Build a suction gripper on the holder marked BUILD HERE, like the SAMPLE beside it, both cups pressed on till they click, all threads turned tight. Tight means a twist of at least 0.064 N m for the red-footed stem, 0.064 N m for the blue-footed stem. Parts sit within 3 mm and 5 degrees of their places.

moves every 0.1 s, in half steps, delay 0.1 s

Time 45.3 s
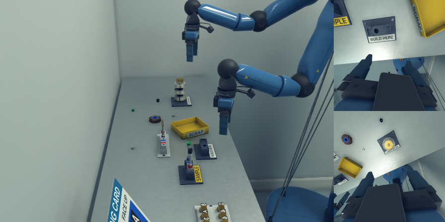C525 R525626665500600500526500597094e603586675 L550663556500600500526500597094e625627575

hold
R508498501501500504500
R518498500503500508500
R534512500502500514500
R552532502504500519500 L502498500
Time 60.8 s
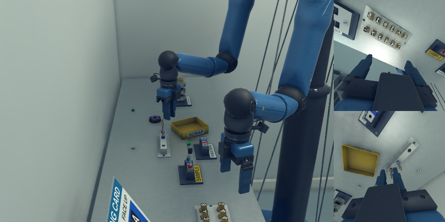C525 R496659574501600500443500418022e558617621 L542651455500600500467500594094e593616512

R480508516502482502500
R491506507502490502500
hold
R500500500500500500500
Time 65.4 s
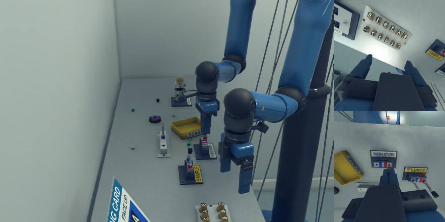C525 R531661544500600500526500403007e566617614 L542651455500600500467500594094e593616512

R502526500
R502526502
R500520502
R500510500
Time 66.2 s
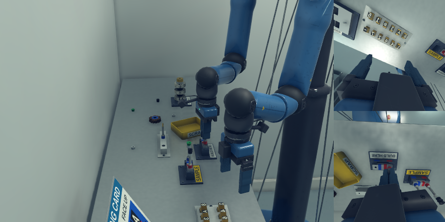C525 R531666544500600500526500403007e566618615 L542651455500600500467500594094e593616512

R500504500500584500500
R500504500500602500500
R500504500500608500500
R500504500500610500500
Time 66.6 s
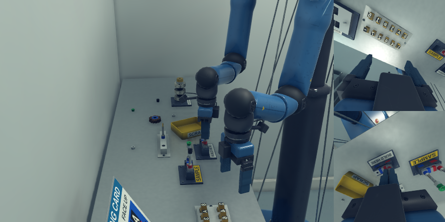C525 R531666544500600500469500405007e566618615 L542651455500600500467500594094e593616512

R500504500500612500500
R500504500500612500500
R500504500500610500500
R500502500500610500500
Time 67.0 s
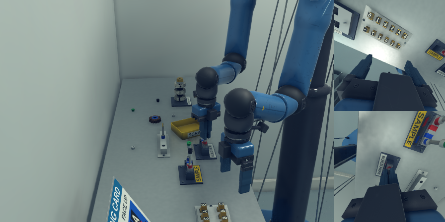C525 R531666544500600500409500459007e566618615 L542651455500600500467500594094e593616512

R500502500500612500500
R500502500500612500500
R500502500500610500500
R500502500500610500500
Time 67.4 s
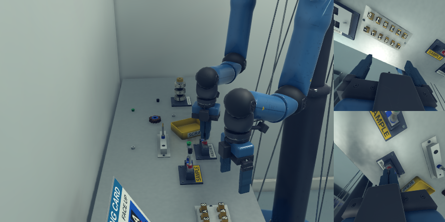C525 R531666544500600500405500530007e566618615 L542651455500600500467500594094e593616512

R500502500498610500500
R500502500498612500500
R500502500500612498500
R500502500500610498500
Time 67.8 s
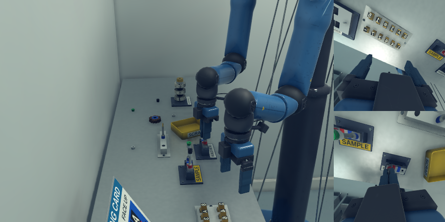C525 R531666544500600500467500594007e566618615 L542651455500600500467500594094e593616512

R500502500500610500500
R502502500500612500500
R502502500498612500500
R500502500498610500500
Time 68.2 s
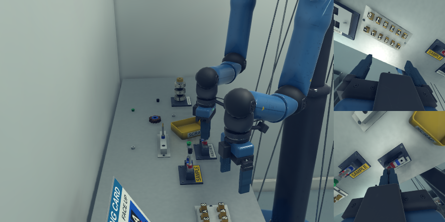C525 R531666544500600500547500588007e566618615 L542651455500600500467500594094e593616512

R500502500498610500500
R500502500498610500500
R500502500498612500500
R500502500498604500500
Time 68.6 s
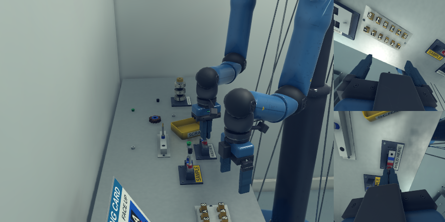C525 R531667544500600500597500526007e566618615 L542651455500600500467500594094e593616512

R500502500498564500500
R500502500500524500500
hold
hold
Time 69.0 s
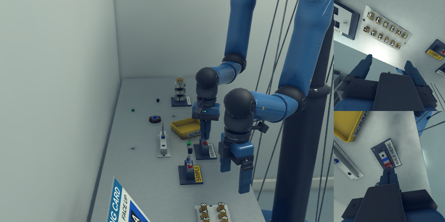C525 R531667544500600500597500476007e566618615 L542651455500600500467500594094e593616512

R500502500500494500510
R500502500500484500507
R500502500500460500500
R502502500500432500500
